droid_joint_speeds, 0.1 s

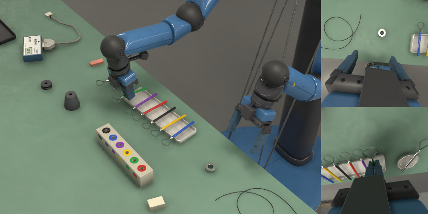R joints -7 43 60 0 -115 1, 616 -150 50, -23 -3 -97, 10 -99 0, 7. L joints 6 0 132 3 -109 -5, 464 248 97, 39 0 -92, 0 -100 0, 94. Torso joints 635. Camera 1256 1006 1227, -40 -61 -68, -83 55 0

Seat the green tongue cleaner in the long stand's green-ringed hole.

[-0.24, -0.19, 0.69, -0.01, 0.21, 0.24, 1.00, 0.00, 0.01, -0.01, 0.00, 0.00, 0.00, 0.00, 0.000]
